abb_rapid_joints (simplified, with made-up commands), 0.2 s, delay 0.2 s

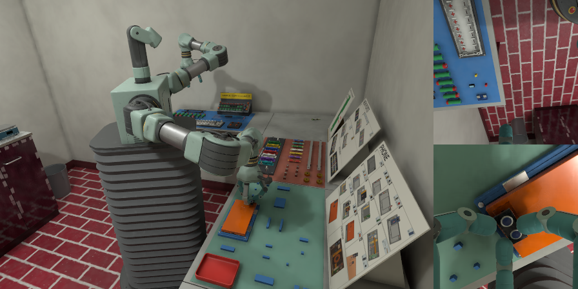R joints 86 51 -106 120 -132 98 36, 404 -261 836, -3 -11 -99, -99 -10 4, 20, tips 0 -19 132, 18 10 133, -14 6 132. L joints 109 24 63 108 22 128 86, 164 588 1122, 0 0 -100, 0 -100 0, 142, tips 0 82 147, 71 -41 147, -71 -41 147. Torso joints 349. Base. Camera 281 -1075 1450, 2 91 -42, 100 -4 -6
T_ROB_R: MoveAbsJ [86.4,50.7,-105.6,120.3,-132.1,97.8,35.7], v10, fine, tool0;
T_ROB_R: g_MoveTo 20.3;
T_ROB_R: Set_thumb [0.0,-18.7,132.4];
T_ROB_R: Set_index [17.8,10.1,133.0];
T_ROB_R: Set_middle [-13.9,6.3,132.1];
T_ROB_L: MoveAbsJ [108.9,23.6,63.0,108.0,21.6,127.8,86.2], v10, fine, tool0;
T_ROB_L: g_MoveTo 142.1;
T_ROB_L: Set_thumb [0.0,82.0,146.6];
T_ROB_L: Set_index [71.1,-41.1,146.5];
T_ROB_L: Set_middle [-71.1,-41.0,146.5];
Set_torso [348.8];
Set_base [0.0,0.0,0.0];

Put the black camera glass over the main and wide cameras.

T_ROB_R: MoveAbsJ [85.7,50.2,-106.1,119.7,-132.8,97.7,36.0], v30, fine, tool0;
T_ROB_R: g_MoveTo 16.6;
T_ROB_R: Set_thumb [0.0,-18.1,132.1];
T_ROB_R: Set_index [15.7,8.9,131.7];
T_ROB_R: Set_middle [-12.7,7.2,131.4];
Set_base [0.0,0.2,0.0];
